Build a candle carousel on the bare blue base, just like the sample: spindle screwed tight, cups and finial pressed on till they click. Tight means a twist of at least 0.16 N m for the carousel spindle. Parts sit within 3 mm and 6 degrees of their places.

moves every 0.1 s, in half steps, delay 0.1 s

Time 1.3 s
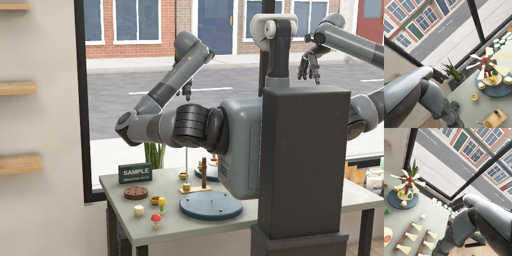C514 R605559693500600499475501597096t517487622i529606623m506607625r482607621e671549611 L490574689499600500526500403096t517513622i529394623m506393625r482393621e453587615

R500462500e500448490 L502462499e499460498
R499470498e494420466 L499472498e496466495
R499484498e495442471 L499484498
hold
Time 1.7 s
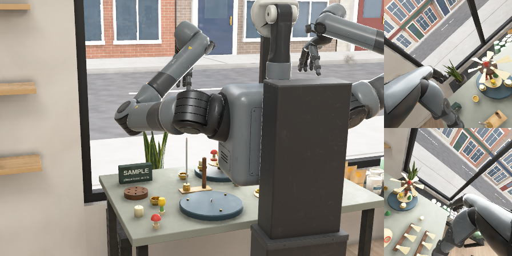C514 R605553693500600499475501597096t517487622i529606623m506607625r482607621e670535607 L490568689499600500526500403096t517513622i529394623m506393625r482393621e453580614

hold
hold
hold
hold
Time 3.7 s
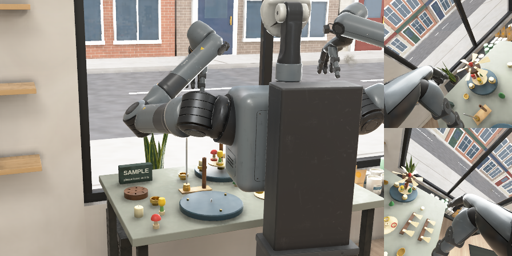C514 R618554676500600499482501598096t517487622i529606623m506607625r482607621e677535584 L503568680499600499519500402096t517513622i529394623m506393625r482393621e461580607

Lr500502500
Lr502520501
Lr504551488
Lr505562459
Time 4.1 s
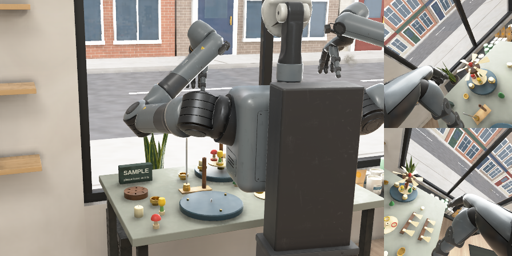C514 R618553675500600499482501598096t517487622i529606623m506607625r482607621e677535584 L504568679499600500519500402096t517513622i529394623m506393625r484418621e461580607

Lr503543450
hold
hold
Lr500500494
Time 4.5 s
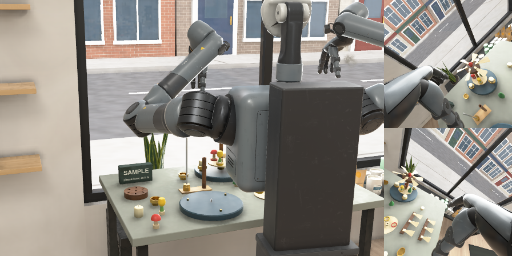C514 R618553675500600499482501598096t517487622i529606623m506607625r482607621e677535584 L504568679499600500519500402096t517513622i529394623m506393625r487461572e461580607

L498502501t500497501i500502501m500503500r500499495
L494514499t500492502i499508501m500508500e486502488
L489532499502502496500t500488502i499511501m500512500e465502471
L481554495503502490500t500490501i499511500m500512500e452512454
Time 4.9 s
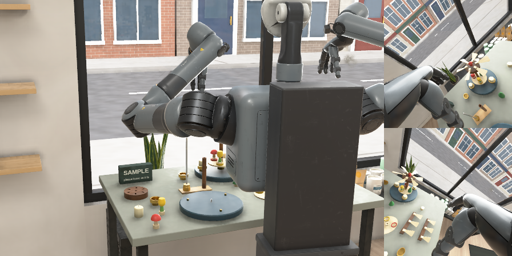C514 R619553675500600499482501598096t517487622i529606623m506607625r482607621e677535584 L503571679500600500518500402087t517505624i528402625m506401625r487460567e457580604

L474574492502504483500t500489500i499511500m500512500e451534439
L461590495503506478500t500491500i499512500m500512500e454558424
L449602499505508471500t500490500i499512500m500512500e467578414
L442606504504510466500t500489500i499511500m500512500e484588414
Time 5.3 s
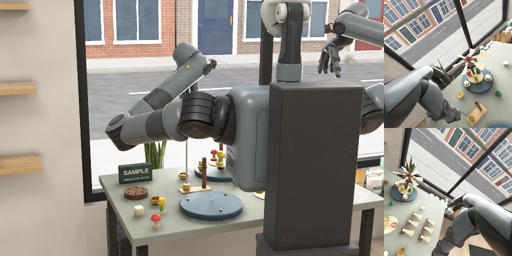C514 R618553675500600499482501598096t517487622i529606623m506607625r482607621e677535584 L495590678516599502514500401060t517493624i527417625m506416625r487460567e448592589

L442606509503510465500t500491500i500505500m500505500e496580422
Re501504502 L450610511503508468500t500492500i500504500m500505500
L463616508502508470500t500494499i500505499m500505499r500500499
L480618503503506478500t500501500i500502500m500502500r500500501
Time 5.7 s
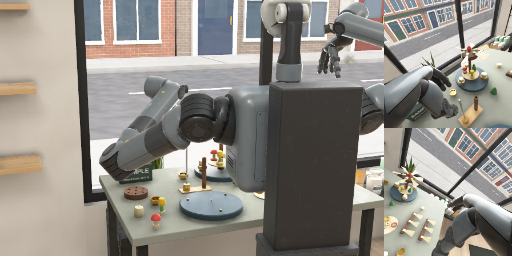C514 R618553675500600499482501598096t517487622i529606623m506607625r482607621e677535584 L486614680540591502506500400042t517483624i526424625m506424624r487460566e449607574

L492618499502504486500t500499500i500501500m500501500r500500501
L504614495501500492500i500499500m500499500
L512608493
L518592494r500500499
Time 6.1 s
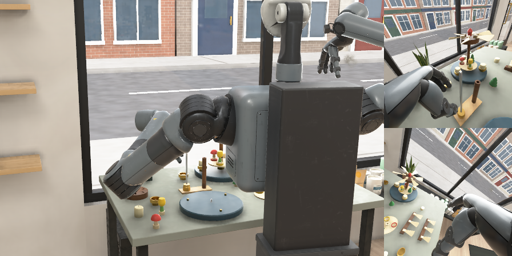C514 R618553675500600499482501598096t517487622i529606623m506607625r482607621e677536584 L486639679547588502505500400041t517482624i526425624m506425624r487460567e453616566

L519570495
L513544497
L509526498
L504514499
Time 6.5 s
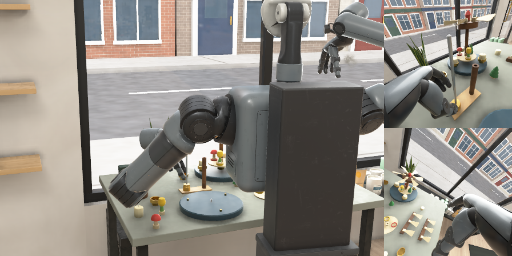C514 R618553675500600499482501598096t517487622i529606623m506607625r482607621e677536584 L489650679547588502505500400041t517482624i526425624m506425624r487460566e456619564

L504506499
L503502500
hold
hold
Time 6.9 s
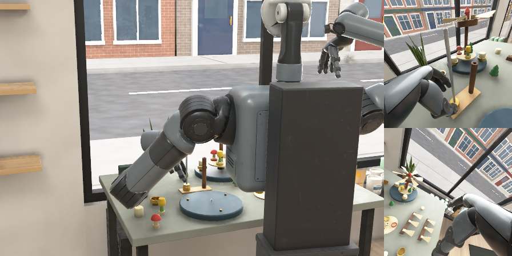C514 R618553675500600499482501598096t517487622i529606623m506607625r482607621e677536584 L490651679547588502505500400041t517482624i526425624m506425624r487460566e457619564

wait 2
L505518496t500494499i500504500m500504500
L511536494
L511538494t500495500i500504501m500504501
L508528497t500497500i500504500m500504500
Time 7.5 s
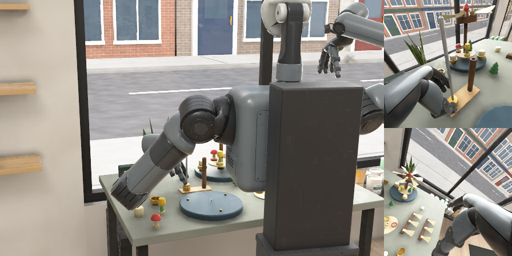C514 R618553675500600499482501598096t517487622i529606623m506607625r482607621e677536584 L491655678547588502505500400032t517477623i526428624m506428624r487460566e458621563

L506520498t500497500i500505500m500505500
L504512499t500497500i499506500m500505500
Lt499501500m500505500
L500502500i500505500m500505500
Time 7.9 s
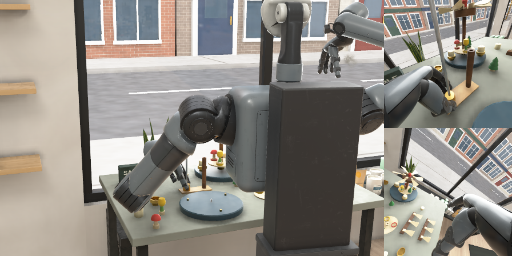C514 R618553675500600499482501598096t517487622i529606623m506607625r482607621e677536584 L492659678547588502505500400024t517474623i525434625m506434625r487460566e459622563

Li499506500m500505500
Lt500501500i499506500m500500499
Lt501495499i500502499m500502499
Lt502484497i500505498m500506498r500500498
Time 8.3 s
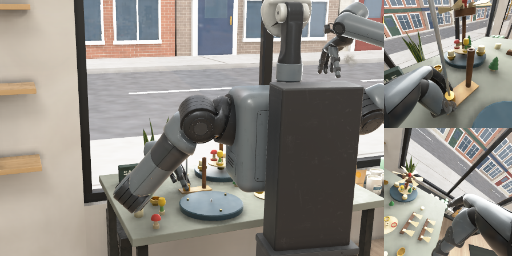C514 R618553675500600499482501598096t517487622i529606623m506607625r482607621e677536584 L492659678547588502505500400022t517476623i525438625m506437624r487460566e459622563

Lt502480495i499508497m500509497r500500497
Lt501485496i499507497m500506497r500500497
Lt501483496i499509497m500507497r500500497
Lr500500497
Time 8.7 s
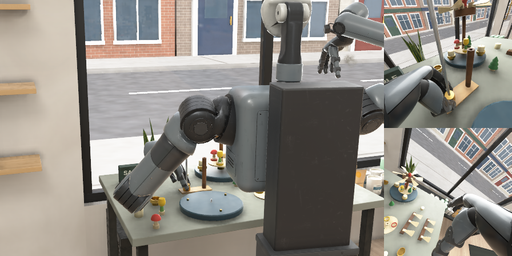C514 R618553675500600499482501598096t517487622i529606623m506607625r482607621e677536584 L492659678547588502505500400019t517474623i525438624m506438624r487460563e459622563

Lr500500497
Lt501483495m500508497r500500497
L498498501
L498486501t502482495i499510497r500499497
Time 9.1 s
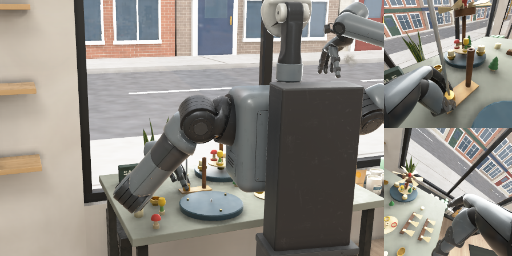C514 R618553675500600499482501598096t517487622i529606623m506607625r482607621e677536584 L492659678547588502505500400019t516473623i525438625m506438624r487460559e459622563

L500470500m500509496
L504452495500494500500t502480494i499511496m500510496
L509444483500486500500t502479493m500510495r500499499
L521448461500474500500t503478493i499512496m500511495
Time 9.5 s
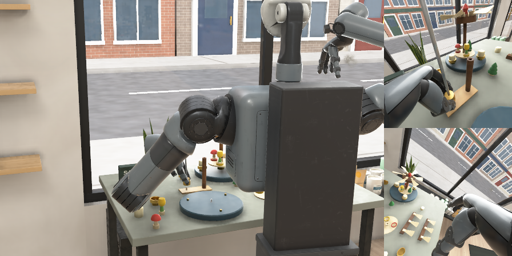C514 R618553675500600499482501598096t517487622i529606623m506607625r482607621e677536584 L493650676547588505510500401018t516473623i525438624m506438624r487458557e458621561

L532456443498462501500t503477492m500512495r500499499
L541470428498450501500
L546480422500444500500
L549488419500440500500i499513495m500512494
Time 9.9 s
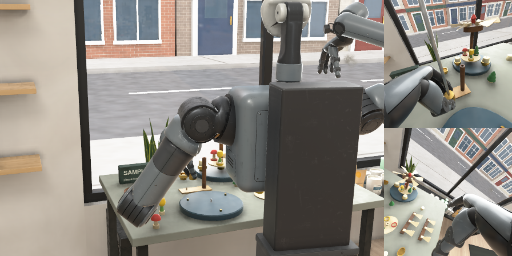C514 R618553675500600499482501598096t517487622i529606623m506607625r482607621e677536584 L501643662542588520544500410018t516472623i525438625m506438624r486457556e467629547

L547494421500440500500
L547502421499442498500
L549510422499446498500
L541522436498458501500e557510459
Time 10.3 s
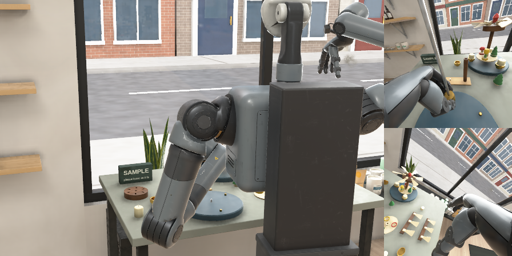C514 R618553675500600499482501598096t517487622i529606623m506607625r482607621e677536584 L510643646530588537578500437018t516473623i525439624m506438624r486457556e485636535

L532532453498470501500e536502468
L519532473498482501500
L509526488499490498500
L503516498
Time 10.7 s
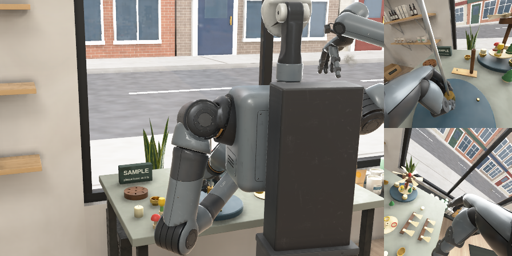C514 R618553675500600499482501598096t517487622i529606623m506607625r482607621e677535584 L515649639523588541587500450018t516473623i525439624m506438624r486457556e490636529

L500508500
L500504500498500501500
hold
hold
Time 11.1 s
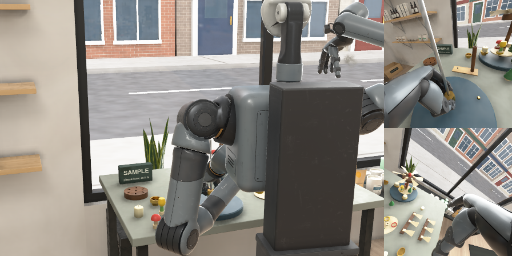C514 R618553675500600499482501598096t517487622i529606623m506607625r482607621e677535584 L515650639523588541587500451018t516473623i525439624m506438624r486457556e491636529

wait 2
L502498499495500504500
L503498498492500506500
L502504499492500503500
L500510500
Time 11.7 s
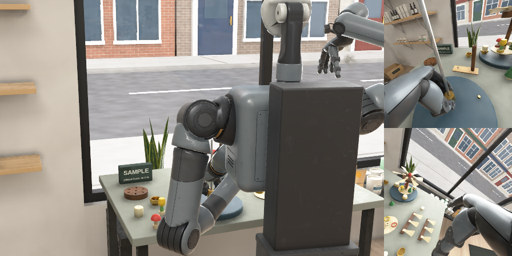C514 R618553675500600499482501598096t517487622i529606623m506607625r482607621e677535584 L515650639521590537587501451018t516473623i525439624m506438624r486457556e492637531

L500512500500500500500
L500512500
L500510500
L500510500
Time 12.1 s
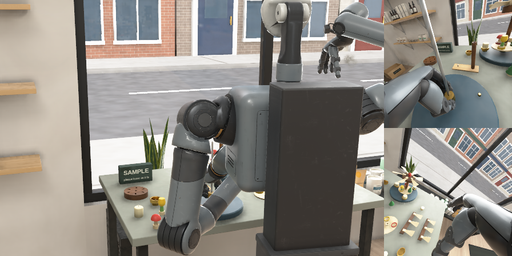C514 R618553675500600499482501598096t517487622i529606623m506607625r482607621e677535584 L515653639520591537587500451018t516473623i525439624m506438624r486457556e492637531

L500508500
L500504500
hold
L500504500
